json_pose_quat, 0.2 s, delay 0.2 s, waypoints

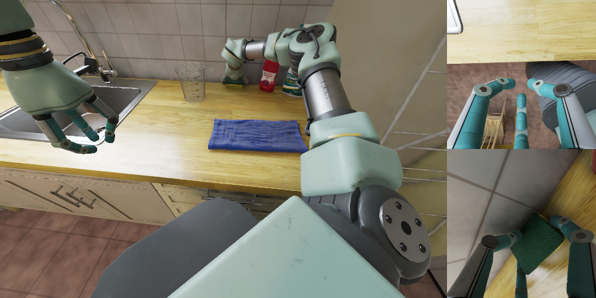R 717 -543 44, 56 -49 -67, -50 44 -74, 72, tips 0 -8 146, 54 31 149, -54 31 149. L 428 50 150, 0 0 -100, -21 -98 0, 24, tips 0 20 146, 17 -10 147, -17 -10 147. Camera 92 -46 373, 55 -37 -75, -56 -83 0
{"right": {"position": [0.717, -0.543, 0.044], "rotation": [0.168, -0.377, 0.832, -0.370], "gripper": 0.072, "thumb": [0.000, -0.008, 0.146], "index": [0.054, 0.031, 0.149], "middle": [-0.054, 0.031, 0.149]}, "left": {"position": [0.428, 0.050, 0.150], "rotation": [0.001, -0.994, 0.106, -0.002], "gripper": 0.024, "thumb": [0.000, 0.020, 0.146], "index": [0.017, -0.010, 0.147], "middle": [-0.017, -0.010, 0.147]}}

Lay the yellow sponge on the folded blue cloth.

{"right": {"position": [0.715, -0.542, 0.050], "rotation": [0.170, -0.381, 0.830, -0.370], "gripper": 0.069, "thumb": [0.000, -0.009, 0.146], "index": [0.052, 0.030, 0.149], "middle": [-0.052, 0.030, 0.149]}, "left": {"rotation": [-0.004, -0.994, 0.107, -0.005], "gripper": 0.025, "thumb": [0.000, 0.021, 0.147], "index": [0.018, -0.011, 0.147]}}
